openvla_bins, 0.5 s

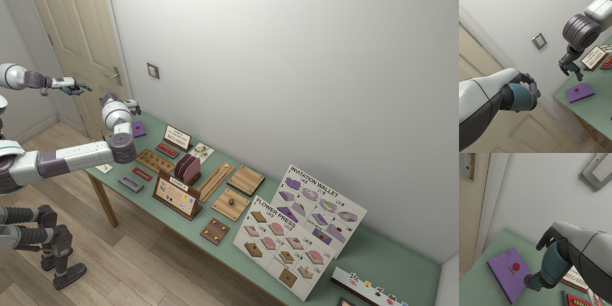R -614 -232 2001, 2 63 77, 62 -61 48, 47, tips 23 13 153, 21 105 154, 8 54 93. L -910 -345 1877, 18 47 86, -77 62 -17, 0, tips 45 -96 117, 40 -136 150, 8 -50 80. Base. Camera 1466, 4 -68 -73

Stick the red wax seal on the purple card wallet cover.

133 101 50 143 135 118 104 127 127 129 128 128 128 128 128 128 128 128 128 128 128 128 0 128 128 128 128 128 128 128 128 128 128 128 128
